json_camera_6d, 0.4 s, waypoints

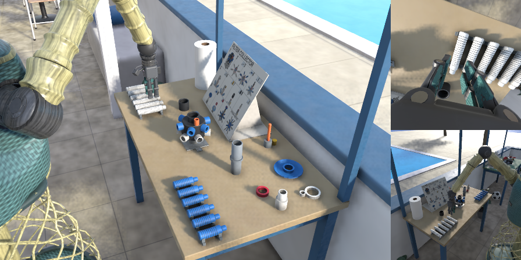R -206 -181 1763, 2 82 57, -35 -53 77, 34. Base. Camera 1775, -2 -82 -57
{"arm": {"position": [-0.206, -0.181, 1.763], "rotation": [-0.935, 0.221, -0.278, -0.354, -0.527, 0.773], "gripper": 0.034}, "base": [0.000, 0.000, 0.000]}

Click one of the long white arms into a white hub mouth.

{"arm": {"position": [-0.208, -0.104, 1.819], "rotation": [-0.931, 0.223, -0.288, -0.364, -0.526, 0.769], "gripper": 0.034}, "base": [0.000, 0.000, 0.000]}
